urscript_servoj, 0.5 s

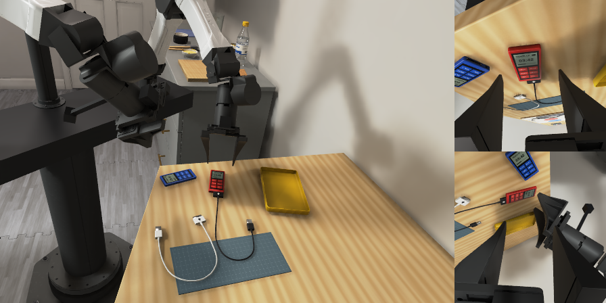R joints 26 22 87 38 60 4, 428 -25 173, 20 65 -73, -56 69 46, 55. L joints 13 31 98 25 70 -37, 501 165 46, 33 -42 -84, 81 58 3, 65. Camera 873 -416 526, -44 72 -54, 80 59 13
servoj([0.4503, 0.3810, 1.5217, 0.6702, 1.0490, 0.0738]) # right
rq_move(68) # right
servoj([0.2262, 0.5400, 1.7093, 0.4361, 1.2252, -0.6528]) # left
rq_move(34) # left

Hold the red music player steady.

servoj([0.4850, 0.6266, 1.2999, 0.6756, 1.0638, -0.2559]) # right
rq_move(78) # right
